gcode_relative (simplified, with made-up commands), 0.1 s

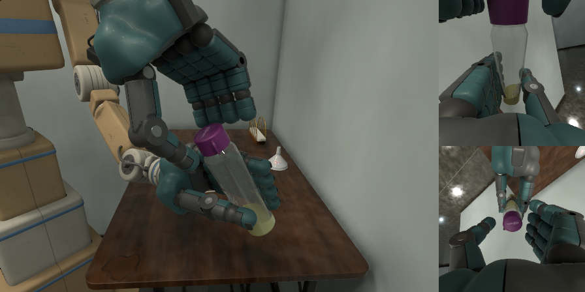R 727 105 337, 29 41 -86, -19 91 37, 72, tips 0 -51 180, 43 47 184, 14 47 184, -14 47 184, -43 47 184. L 765 157 218, 99 7 12, 11 -92 -37, 41, tips 0 33 195, 43 -34 198, 14 -34 198, -14 -34 198, -43 -34 198. Camera 963 -137 459, -60 70 -40, 75 66 2

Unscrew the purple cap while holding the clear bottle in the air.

T1 G91 G1 X0.0 Y0.3 Z-0.9 A2.9 B5.0 C-9.8 S72.3
T2 G91 G1 X0.0 Y0.0 Z0.0 A0.0 B0.0 C0.0 S26.5
